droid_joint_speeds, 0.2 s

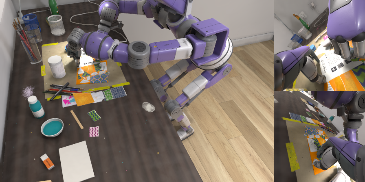R joints 109 60 -59 130 -111 75 -145, 502 -141 16, 0 0 -100, 86 52 0, 20, tips 16 29 124, 21 64 125, 4 64 125, -12 65 122. L joints 131 -4 -82 47 104 -64 -46, 637 -168 15, 14 1 -99, 1 100 1, 33, tips 14 -14 124, 14 -80 125, 7 -44 74, -10 -40 66. Torso joints 182. Camera 788 844 770, -32 -63 -71, -89 45 0

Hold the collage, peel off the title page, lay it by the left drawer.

[0.00, 0.00, 0.00, 0.00, 0.00, 0.00, 0.00, 0.77, 0.000, 0.000, 0.000, 0.000, 0.000, 0.000, 0.000, 0.000, 0.000, 0.000, 0.000, 0.000, 0.01, -0.02, 0.00, -0.02, 0.00, -0.02, 0.00, 0.70, 0.000, 0.008, 0.000, 0.003, 0.007, 0.000, 0.000, 0.000, 0.000, 0.000, 0.000, 0.000, 0.000]
